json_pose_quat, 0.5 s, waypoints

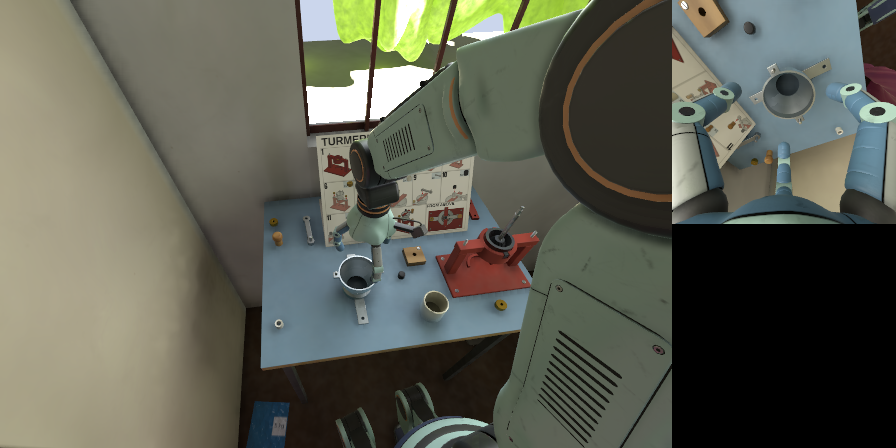R 357 -5 148, 0 -1 -100, -34 94 0, 104, tips 0 -60 147, 52 30 146, -52 30 147. Base. Camera 49 183 676, 60 -23 -77, -35 -94 0
{"arm": {"position": [0.357, -0.005, 0.148], "rotation": [0.002, 0.174, -0.985, 0.003], "gripper": 0.104, "thumb": [0.000, -0.060, 0.147], "index": [0.052, 0.030, 0.146], "middle": [-0.052, 0.030, 0.147]}, "base": [0.000, 0.000, 0.000]}

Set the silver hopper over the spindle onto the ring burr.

{"arm": {"position": [0.361, 0.010, 0.112], "rotation": [0.000, 0.195, -0.981, -0.001], "thumb": [0.000, -0.060, 0.146]}}
